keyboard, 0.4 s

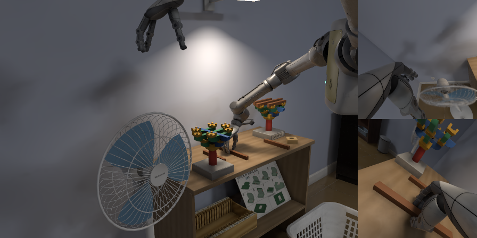R 275 609 1527, 0 100 0, -82 0 -57, 29, tips 15 28 134, 25 74 136, 7 73 135, -11 44 71. L -43 -1 827, 0 100 0, 94 0 -35, 104, tips 9 10 133, 25 -112 135, 6 -113 135, -11 -113 131. Base. Camera 629, -1 26 97, 100 5 0

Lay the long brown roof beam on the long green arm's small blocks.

R> f1 x1
